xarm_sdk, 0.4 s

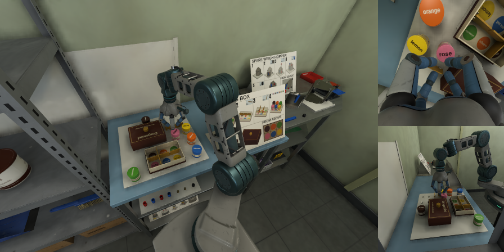R 584 -76 93, 0 0 -100, 35 94 0, 31, tips 0 -26 157, 25 0 156, 0 24 157, -25 0 157. Base. Camera 27 125 672, 62 -33 -71, -47 -88 0
arm.set_servo_cartesian([584.4, -75.6, 93.1, 180.0, -0.1, 159.8])
arm.set_gripper_position(163)
arm.move_thumb(0.0, -25.6, 156.6)
arm.move_index(25.1, 0.0, 156.5)
arm.move_middle(0.0, 24.2, 156.6)
arm.move_ring(-25.0, 0.0, 156.5)
base.move(0.0, 0.0, 0.0)

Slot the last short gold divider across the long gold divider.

arm.set_servo_cartesian([604.1, -74.3, 93.3, 180.2, 0.3, 186.7])
arm.set_gripper_position(85)
arm.move_thumb(0.0, -18.0, 153.5)
arm.move_index(13.6, 0.0, 151.4)
arm.move_middle(0.0, 12.6, 151.5)
arm.move_ring(-13.4, 0.0, 151.4)
base.move(-0.2, 0.0, 0.0)
